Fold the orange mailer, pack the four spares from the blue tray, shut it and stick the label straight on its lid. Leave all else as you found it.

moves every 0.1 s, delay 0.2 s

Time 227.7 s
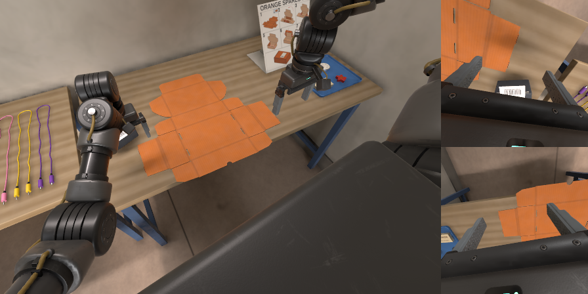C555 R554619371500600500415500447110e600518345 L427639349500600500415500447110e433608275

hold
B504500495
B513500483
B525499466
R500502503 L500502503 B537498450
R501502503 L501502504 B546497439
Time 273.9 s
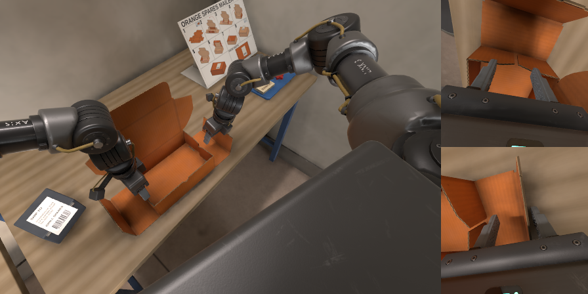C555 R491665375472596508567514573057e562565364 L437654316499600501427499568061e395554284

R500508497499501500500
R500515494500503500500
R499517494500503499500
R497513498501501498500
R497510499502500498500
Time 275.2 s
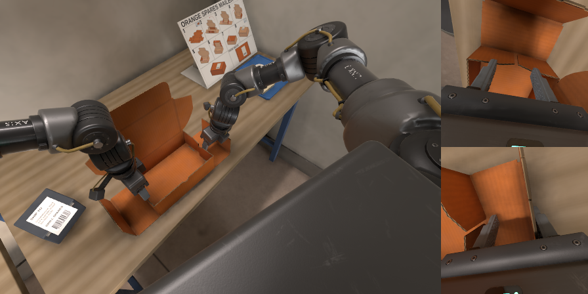C555 R489670371475596512570509571059e557569363 L437654316499600501427499568061e395554284

R490475494494499507500
R487471490494500507500
R485474488494500507500
R486483490495499505500
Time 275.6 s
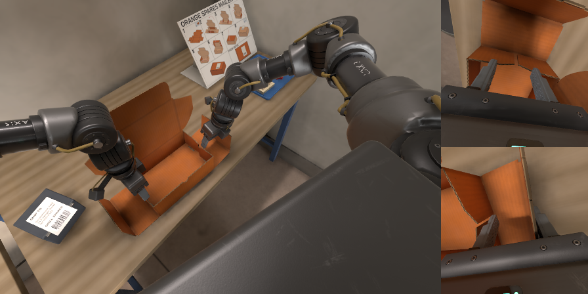C555 R488663370470595506569517571059e561566363 L436654316499600500427499568061e394554284

R490497494
R496511501500499501500
R500522505501499500500
R501527505502499499500
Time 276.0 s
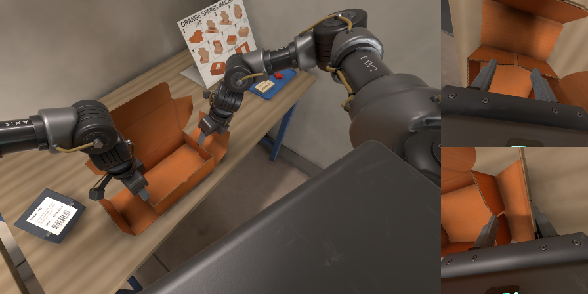C555 R486657368467594503569521570059e563563364 L436654316499600501427499568061e395554284

R500526504502499499500
R501517505501500499500
R502508507500500500503e501500500
R502506507
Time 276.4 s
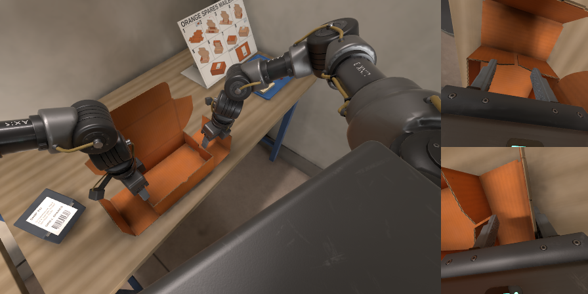C555 R489666371471595507569516571058e562567363 L437654316499600501427499568061e395554284

R501509504500500500508
R497511500500500500500
R494509497
R491505495
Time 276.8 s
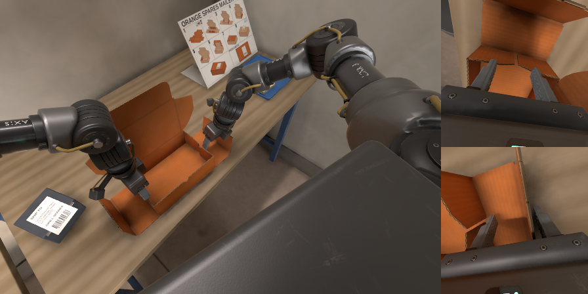C555 R490669372471595507569515571065e562568363 L437653316499600501427499568061e395554284

R490503492499500501500
R492501495496500504500
R493498496492499508500
R492492494488499511500
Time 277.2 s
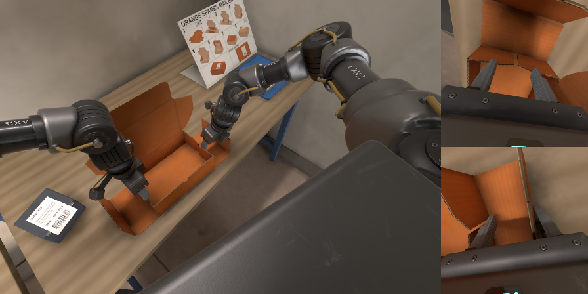C555 R488670371471595508569515571067e560569363 L437653316499600501427499568061e395554284

R491485493487499512509
R488480491486499514500
R487477490486499514519
R486476489485500514500 L497513500
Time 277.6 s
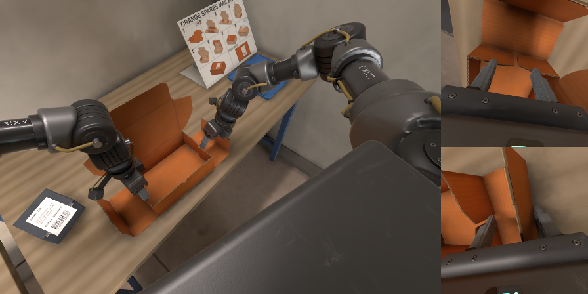C555 R488665369459591495566533567069e566569362 L436653316499600500427499568062e394554284

R485475488485500515508
R482477484485499515500
R480479483485499514503
R480484482487499512500
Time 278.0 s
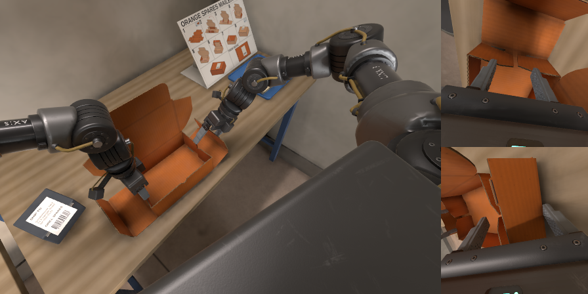C555 R484655366443580480558556559097e573569360 L436653316499600500427499568062e394554284

R480489481489499510500
R481494481492499507500
R482500481494498505487
R484507484
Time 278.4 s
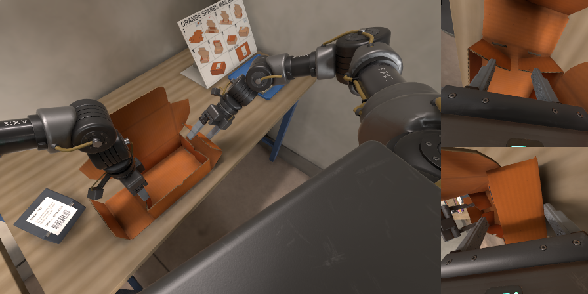C555 R479647362434570471551569552100e577570360 L436654316500600499427500568064e394555284

R487513487495499503470
R490518490
R494521494495499502476
R498523498496499501500
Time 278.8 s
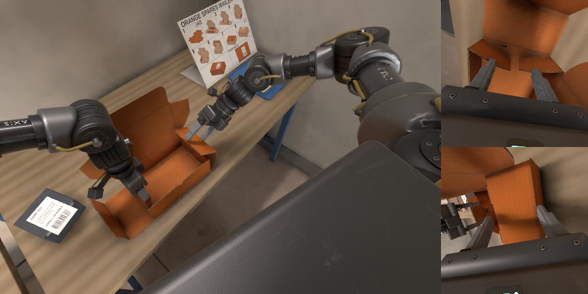C555 R477645359433569471549570552069e576569360 L436654316500600499427500568064e394555285

R499522500498499500500
hold
R496521497
hold
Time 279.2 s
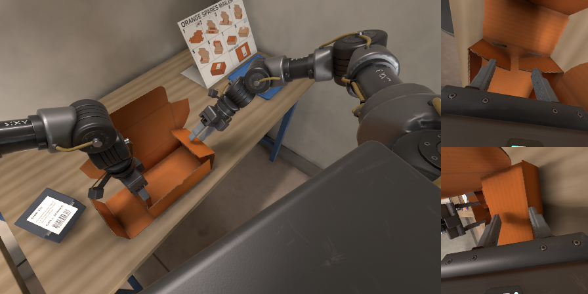C555 R477647361433567470548571551051e576571360 L436654317500600500426500568064e394555285

hold
hold
R492513493499500498526
R490507491500500497540e493499502
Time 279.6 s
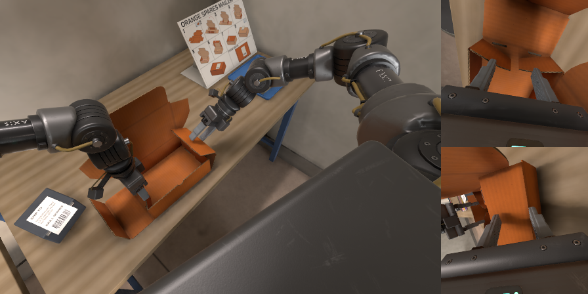C555 R478647361433568470548571552051e576571360 L436654317500600500426500568064e394555285

R489501490501500497540e493495503
R491501492502500496500
R496510498504500494500
R503519505506500492492
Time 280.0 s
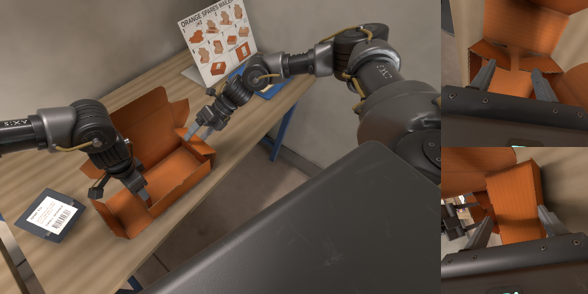C555 R476644359436571473552567554088e575568361 L436654316500600499427500568064e394555285

R507524509508500491500
R508526509508499491483
R507527508508499491500
R505527507508500491491
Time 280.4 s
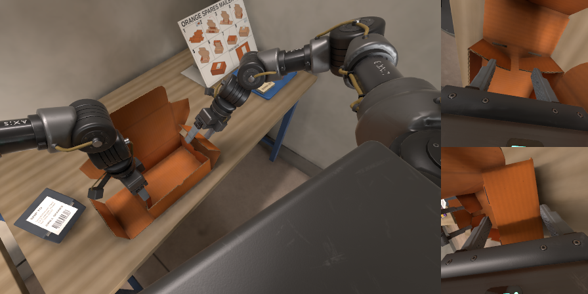C555 R479649361445582483560553561081e572565362 L436654316500600499427501568064e395555284

R504527506509500491500
R504526505508499491493
R507520508508499490500
R509514510508500491497
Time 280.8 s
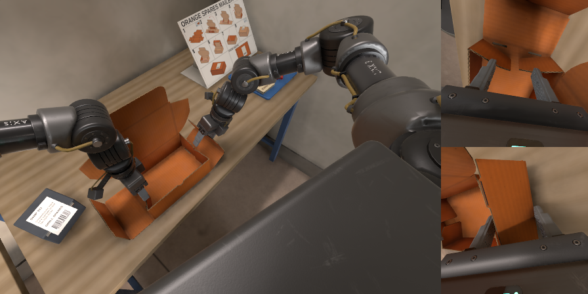C555 R483658366458591496566534567062e567566362 L436654316500600499427501568064e395555284

R509512511507500492500
R508513509506500493500
R503510506504500495500
hold
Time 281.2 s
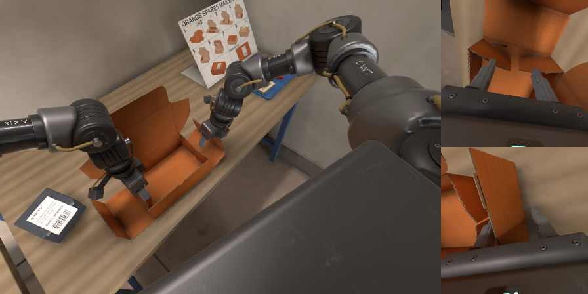C555 R487663369469595506569517570058e563566363 L437654316500600499427501568064e395555284

hold
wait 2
R500502501
hold
hold
